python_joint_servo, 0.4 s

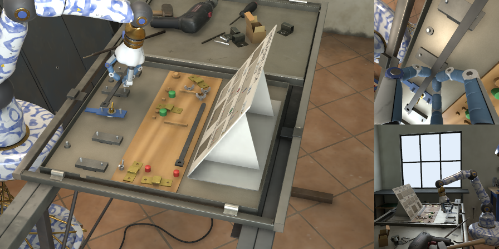R joints 8 19 36 93 -4 84 29, 416 157 952, -25 1 -97, 97 0 -25, 7, tips 0 -20 134, 6 4 130, -6 4 130. Torso joints 392. Base. Camera 1014 -1362 2024, -20 77 -61, 97 26 1
arm.servo_j([0.148, 0.331, 0.637, 1.620, -0.071, 1.473, 0.502])
arm.gripper.move(0.007)
arm.move_thumb(0.000, -0.020, 0.134)
arm.move_index(0.006, 0.004, 0.130)
arm.move_middle(-0.006, 0.004, 0.130)
torso.move(0.392)
base.move(0.000, 0.000, 0.000)

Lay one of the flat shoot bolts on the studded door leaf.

arm.servo_j([0.111, 0.347, 0.649, 1.668, -0.036, 1.466, 0.550])
arm.gripper.move(0.000)
arm.move_thumb(0.000, -0.011, 0.128)
arm.move_index(0.000, 0.000, 0.125)
arm.move_middle(0.001, 0.000, 0.125)
